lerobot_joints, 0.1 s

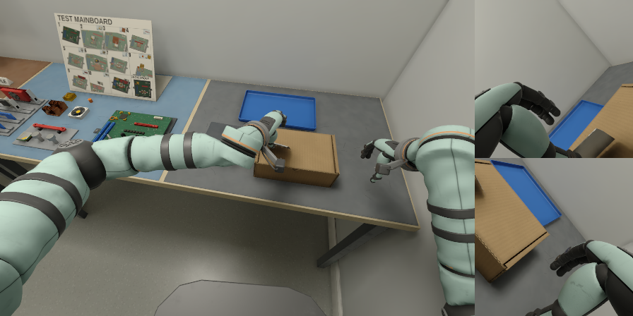R joints 18 30 4 123 67 -119 57, 459 -302 151, 0 0 -100, 100 0 0, 60, tips 13 3 105, 17 75 105, 3 76 106. L joints 65 29 -68 105 25 -72 97, 527 -69 185, 40 -28 -87, -81 33 -48, 48, tips 12 -5 105, 18 -66 106, 3 -64 105. Torso joints 269. Base. Camera 122 5 606, 60 5 -80, 7 -100 -1
{"right_j1.pos": 18.3, "right_j2.pos": 30.4, "right_j3.pos": 4.1, "right_j4.pos": 123.0, "right_j5.pos": 66.9, "right_j6.pos": -118.8, "right_j7.pos": 57.4, "right_grip.pos": 75, "right_thumb_x.pos": 12.8, "right_thumb_y.pos": 3.0, "right_thumb_z.pos": 104.7, "right_index_x.pos": 17.2, "right_index_y.pos": 75.1, "right_index_z.pos": 104.9, "right_middle_x.pos": 3.3, "right_middle_y.pos": 76.3, "right_middle_z.pos": 105.7, "left_j1.pos": 65.2, "left_j2.pos": 29.4, "left_j3.pos": -67.5, "left_j4.pos": 104.8, "left_j5.pos": 25.3, "left_j6.pos": -71.9, "left_j7.pos": 97.4, "left_grip.pos": 59, "left_thumb_x.pos": 12.5, "left_thumb_y.pos": -4.9, "left_thumb_z.pos": 104.6, "left_index_x.pos": 17.6, "left_index_y.pos": -66.4, "left_index_z.pos": 105.6, "left_middle_x.pos": 3.3, "left_middle_y.pos": -63.9, "left_middle_z.pos": 105.3, "t1.pos": 269.1, "forward.pos": 0.0, "left.pos": 0.0, "turn_left.pos": 0.0}

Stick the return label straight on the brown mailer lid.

{"right_j1.pos": 18.3, "right_j2.pos": 30.4, "right_j3.pos": 4.1, "right_j4.pos": 123.0, "right_j5.pos": 66.8, "right_j6.pos": -118.8, "right_j7.pos": 57.4, "right_grip.pos": 75, "right_thumb_x.pos": 12.9, "right_thumb_y.pos": 3.0, "right_thumb_z.pos": 104.7, "right_index_x.pos": 17.2, "right_index_y.pos": 74.9, "right_index_z.pos": 104.9, "right_middle_x.pos": 3.3, "right_middle_y.pos": 76.1, "right_middle_z.pos": 105.7, "left_j1.pos": 62.5, "left_j2.pos": 28.9, "left_j3.pos": -67.6, "left_j4.pos": 106.4, "left_j5.pos": 18.6, "left_j6.pos": -73.1, "left_j7.pos": 99.7, "left_grip.pos": 54, "left_thumb_x.pos": 12.2, "left_thumb_y.pos": -4.7, "left_thumb_z.pos": 104.6, "left_index_x.pos": 17.6, "left_index_y.pos": -61.4, "left_index_z.pos": 105.6, "left_middle_x.pos": 3.3, "left_middle_y.pos": -58.9, "left_middle_z.pos": 105.3, "t1.pos": 269.1, "forward.pos": 0.0, "left.pos": -0.1, "turn_left.pos": 0.0}
